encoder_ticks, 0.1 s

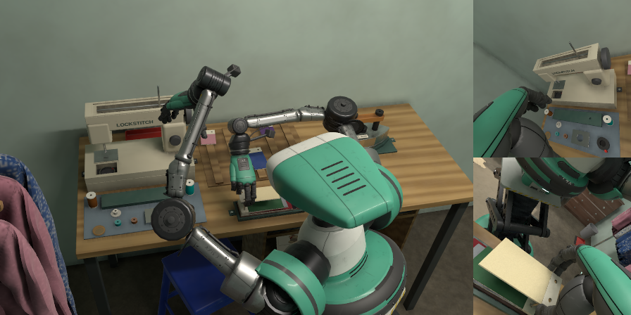R joints 121 47 -98 104 137 -86 -88, 430 -101 864, 0 3 -100, -79 62 2, 51, tips 15 13 124, 23 79 125, 7 79 125, -10 43 56, -22 42 51. L joints 129 15 -56 79 67 -115 54, 549 26 1156, 0 0 -100, -100 0 0, 96, tips 15 12 123, 21 -106 124, 4 -106 125, -13 -107 122, -28 -104 102. Torso joints 114. Base. Camera -183 771 1986, 45 -59 -67, -78 -63 4
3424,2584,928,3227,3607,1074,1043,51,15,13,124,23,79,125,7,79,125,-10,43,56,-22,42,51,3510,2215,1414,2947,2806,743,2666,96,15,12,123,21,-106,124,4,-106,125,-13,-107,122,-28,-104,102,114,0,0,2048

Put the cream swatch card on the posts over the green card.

3417,2591,920,3229,3600,1075,1027,36,16,33,121,23,69,124,6,68,123,-10,44,55,-22,42,50,3509,2215,1413,2948,2806,744,2666,96,15,12,123,21,-106,124,4,-106,125,-13,-107,122,-28,-104,102,115,0,0,2048
